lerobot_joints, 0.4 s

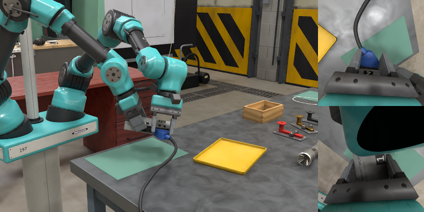R joints -23 40 102 -25 23 2, 673 -19 101, 33 28 -90, 64 -77 -1, 70. L joints -21 56 64 -1 54 152, 768 -21 100, 10 -36 -93, -75 -64 16, 46. Camera 1442 -842 487, -62 74 -28, 76 64 1
{"right_j1.pos": -22.7, "right_j2.pos": 39.6, "right_j3.pos": 102.3, "right_j4.pos": -25.2, "right_j5.pos": 23.1, "right_j6.pos": 1.9, "right_grip.pos": 74, "left_j1.pos": -20.9, "left_j2.pos": 55.8, "left_j3.pos": 64.1, "left_j4.pos": -1.2, "left_j5.pos": 54.0, "left_j6.pos": 152.4, "left_grip.pos": 49}

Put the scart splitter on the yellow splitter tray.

{"right_j1.pos": -22.2, "right_j2.pos": 39.7, "right_j3.pos": 102.6, "right_j4.pos": -30.6, "right_j5.pos": 22.7, "right_j6.pos": 9.1, "right_grip.pos": 64, "left_j1.pos": -20.8, "left_j2.pos": 55.1, "left_j3.pos": 65.2, "left_j4.pos": -2.4, "left_j5.pos": 55.5, "left_j6.pos": 153.9, "left_grip.pos": 38}
